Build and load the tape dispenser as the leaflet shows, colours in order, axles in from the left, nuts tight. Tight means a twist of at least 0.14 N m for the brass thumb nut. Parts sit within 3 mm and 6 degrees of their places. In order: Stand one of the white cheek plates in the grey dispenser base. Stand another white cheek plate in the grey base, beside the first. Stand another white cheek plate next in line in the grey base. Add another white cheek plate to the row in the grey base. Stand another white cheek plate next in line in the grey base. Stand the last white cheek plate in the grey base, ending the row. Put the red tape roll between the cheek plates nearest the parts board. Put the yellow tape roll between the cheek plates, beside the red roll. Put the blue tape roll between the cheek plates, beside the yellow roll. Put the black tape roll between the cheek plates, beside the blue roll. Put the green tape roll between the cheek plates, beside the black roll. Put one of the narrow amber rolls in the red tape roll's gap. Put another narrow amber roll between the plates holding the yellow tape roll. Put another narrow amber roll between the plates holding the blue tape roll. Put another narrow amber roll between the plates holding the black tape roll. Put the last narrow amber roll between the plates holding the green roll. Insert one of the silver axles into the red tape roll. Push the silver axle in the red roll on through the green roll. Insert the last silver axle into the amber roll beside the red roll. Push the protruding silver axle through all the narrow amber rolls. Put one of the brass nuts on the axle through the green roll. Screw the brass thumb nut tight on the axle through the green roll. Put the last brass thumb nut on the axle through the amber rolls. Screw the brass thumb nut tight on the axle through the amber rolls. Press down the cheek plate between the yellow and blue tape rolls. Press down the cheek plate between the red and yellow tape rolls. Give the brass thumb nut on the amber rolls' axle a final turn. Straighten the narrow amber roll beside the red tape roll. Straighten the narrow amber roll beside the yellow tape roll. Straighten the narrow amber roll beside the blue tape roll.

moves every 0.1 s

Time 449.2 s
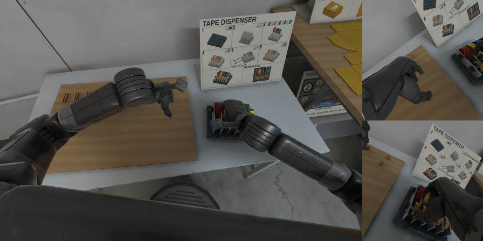C560 R539630328483596521508480598028t515517624i515576626m506544574r490541566l478539559e612603253 L491616331523597491493492401032t515486624i515421625m506456574r490460567l479461559e407598295 E507558

R500509499
L499499500
hold
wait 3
R501500500
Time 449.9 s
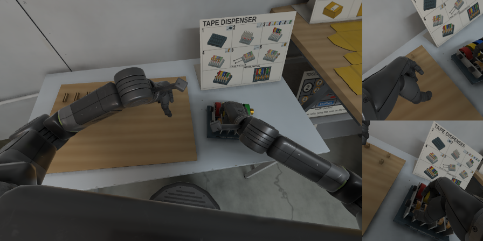C560 R539632327483596521508480598028t515517624i515576626m506544574r490541566l478539559e612603252 L491616331523597491493492401032t515486624i515421625m506456574r490460567l479461559e407598295 E507558

hold
hold
hold
R500502500501500499500
R500506499501500498500
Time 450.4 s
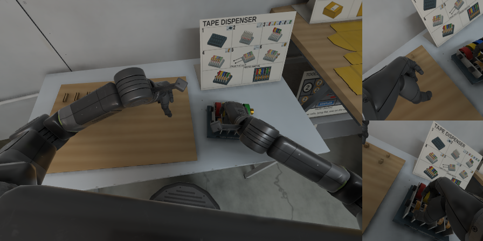C560 R539632327484596522508479597028t515517624i515576626m506544574r490541566l478539559e613603252 L491616331523597491493492401032t515486624i515421625m506456574r490460567l479461559e407598295 E507558

R500511499500500498500
R500513499
R500512499
R500508500
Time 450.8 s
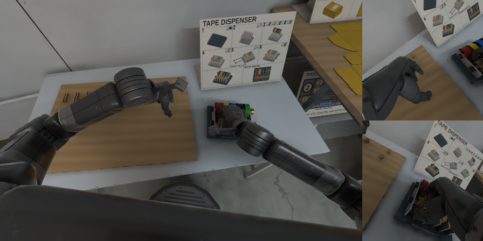C560 R539637327485596522508479597028t516517624i515576626m506544574r490541566l478539559e612605251 L491616331523597491493492401032t515486624i515421625m506456574r490460567l479461559e407598295 E507558

R500504500t499499500
hold
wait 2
Rt500505500i500494500
R500500500
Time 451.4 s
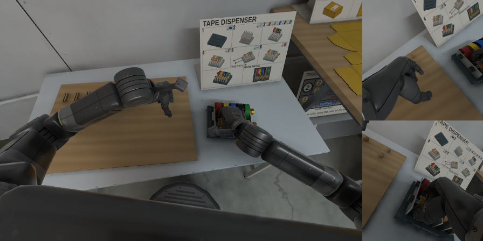C560 R539639327485596522508479597027t515517624i515575626m506544574r490541566l478539559e611605250 L491616331523597491493492401032t515486624i515421625m506456574r490460567l479461559e407598295 E507558

Ri500494500
R500500500t499504500i500494500
Rt499504500i500499500
Rt499501500
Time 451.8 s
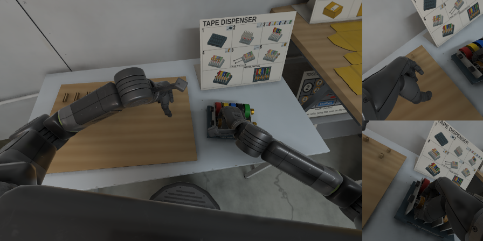C560 R539639327485596522508479597021t516521625i515572626m506544574r490541566l478539559e611605250 L491616331523597491493492401032t515486624i515421625m506456574r490460567l479461559e407598295 E507558

Rt499503499i500493498
Rt500507498i501488497m500500498r500500498l501500498
Rt500511498i501485497m500500497r500500497
R499500499m500500497l501501497
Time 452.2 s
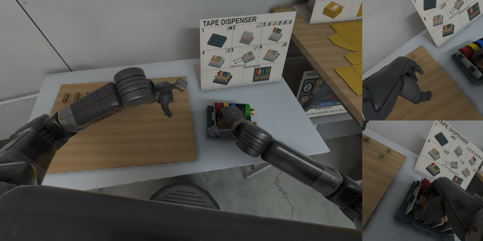C560 R539639327485596522508479597020t516522624i515570625m506544571r490541564l479539557e611605250 L491616331523597491493492401032t515486624i515421625m506456574r490460567l479461559e407598295 E507558

R498499499i501487497m500500497r500500497
R497499499m500500497r500500497l500500498
R497499500i502487497m500500497l500500498
Rm500500497r499500497l500500498
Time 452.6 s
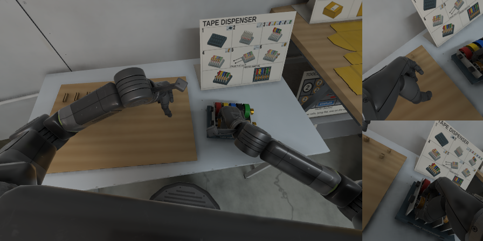C560 R538639327485596522508479597020t515522624i515569625m506544568r491540561l479540555e611606251 L491616331523597491493492401032t515486624i515421625m506456574r490460567l479461559e407598295 E507558

hold
R499499499t501507499i501491498m500500497r500501497l500501498
Rt501504499i501494499m500501498r500501498
Rr500502499
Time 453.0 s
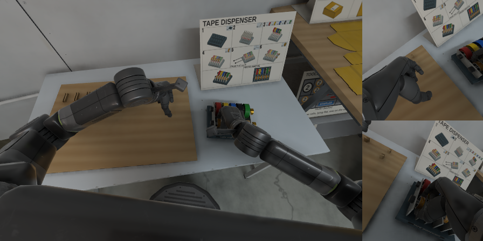C560 R538639327485596522508479597021t515521624i515570626m506544565r490541558l479541553e611606251 L491616331523597491493492401032t515486624i515421625m506456574r490460567l479461559e407598295 E507558

Rm500500501r500501501l500500501
hold
Rt500504500i500495499
R499500500t500501500i500498500m500500499r500500499l500500499
R500501500t500499500i500501500
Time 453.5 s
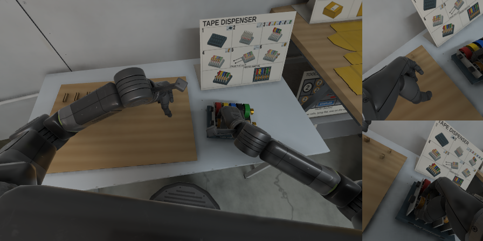C560 R538639327485596522508479597021t515521624i515570626m506544565r490542559l478541553e610606251 L491616331523597491493492401032t515486624i515421625m506456574r490460567l479461559e407598295 E507558

Rt500499500i500501500
Rt500498500i500502500
Rt500497500i500502500
R500498500t500495500i500506500m500500502r500500501l501500501
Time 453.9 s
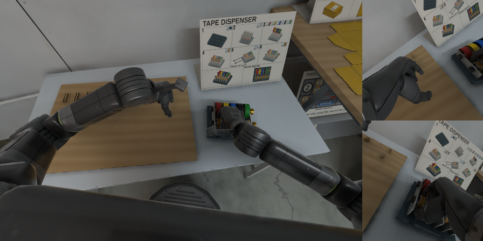C560 R538639327485596522508479597025t515519624i515573626m506544565r490542558l478541552e611606251 L491616331523597491493492401032t515486624i515421625m506456574r490460567l479461559e407598295 E507558

R500493500t500498500i500505500m500500505r500499504l500500502e501497505
R499484500t500499500i500503500m500500506l501498503e502495507
R500467500m500500506r500500504l500499505e503492513
R500453500m500500505r499501503e502489518
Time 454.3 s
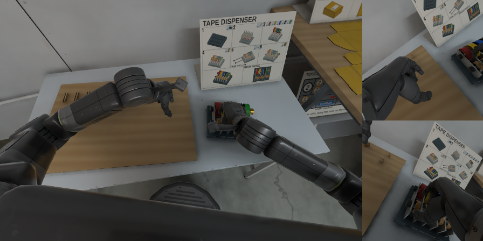C560 R538629327485596522508479597029t515517624i515577626m506544572r490541562l479539557e611604253 L491616331523597491493492401032t515486624i515421625m506456574r490460567l479461559e407598295 E507558

R500454499r500500502l500500503e501489519
R500464500r500500502e499490517
R500480500
Rr500499501l501500501
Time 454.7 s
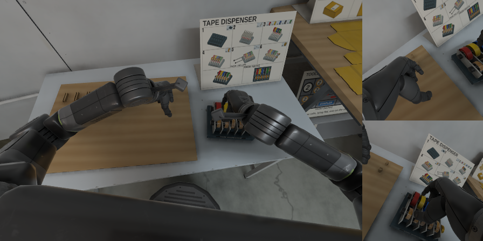C560 R538617327485596522508479597029t515517624i515577626m506544574r490541565l478539559e612600260 L491616331523597491493492401032t515486624i515421625m506456574r490460567l479461559e407598295 E507558

Rr500499501
Rr500499501
R501500499
R508502499
R515506499500500501500
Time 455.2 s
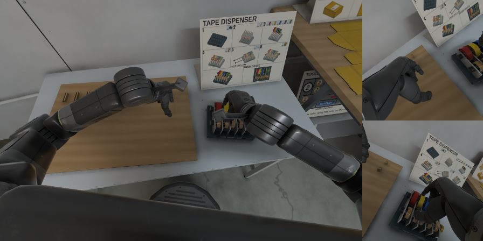C560 R540618327485596522508479597029t515517624i515577626m506544574r490540566l479539560e613600259 L491616331523597491493492401032t515486624i515421625m506456574r490460567l479461559e407598295 E507558

R518513499500500502500
R517520498500500502500
R511525499
R504525500
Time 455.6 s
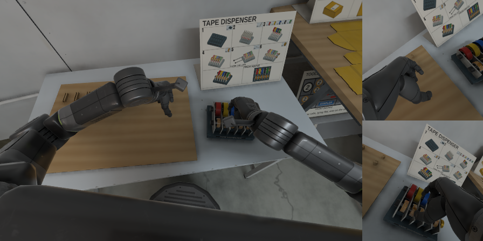C560 R546627327483596522508480598029t515517624i515577626m506544574r490540566l479539560e618598250 L491616331523597491493492401032t515486624i515421625m506456574r490460567l479461559e407598295 E507558

R500520500
R499513499
R499506499
hold
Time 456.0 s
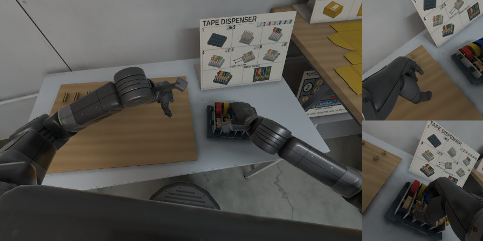C560 R546632327483596522508479598029t515517624i515577626m506544574r490540566l479539560e617600248 L491616331523597491493492401032t515486624i515421625m506456574r490460567l479461559e407598295 E507558

hold
R500499500
R500500500
R500503500
R500506499
R500511499500501500500
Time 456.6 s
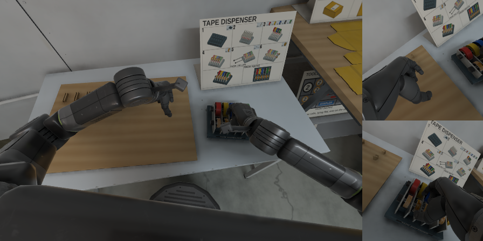C560 R546634327483596522508479598029t515517624i515577626m506544574r490540566l479539560e617600247 L491616331523597491493492401032t515486624i515421625m506456574r490460567l479461559e407598295 E507558

R500513499e499502497
R500512500
R500507500
hold
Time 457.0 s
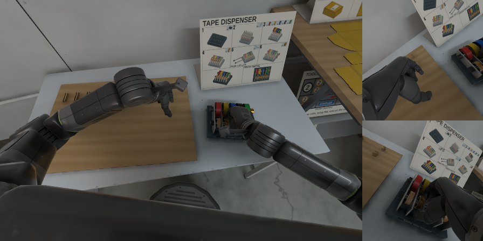C560 R546638327484596522509479597029t515517624i515577626m506544574r490540566l479539560e617601246 L491616331523597491493492401032t515486624i515421625m506456574r490460567l479461559e407598295 E507558

R500501500i500500499
hold
hold
Rt500503500i500497500
R500500500t500505500i500496500
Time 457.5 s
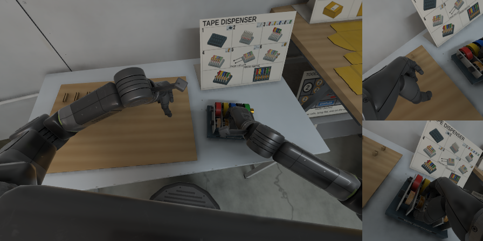C560 R546639327484596522509479597027t515518624i515575625m506544574r490540566l479539560e617601246 L491616331523597491493492401032t515486624i515421625m506456574r490460567l479461559e407598295 E507558

hold
Rt500504500i500496500
Rt499504500i500496500
hold
Rt500501500i500499500
